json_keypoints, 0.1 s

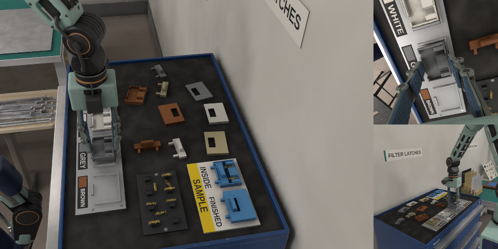R 400 -139 47, 0 -1 -100, 100 0 0, 49. Camera 454 -837 716, 15 73 -67, 98 -18 2
{"arm": {"points": [400.0, -138.4, 166.5, 365.1, -139.0, 46.6, 434.3, -139.1, 46.4]}}

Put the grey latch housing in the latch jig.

{"arm": {"points": [401.2, -138.6, 158.0, 367.6, -139.3, 38.1, 433.9, -139.4, 37.8]}}
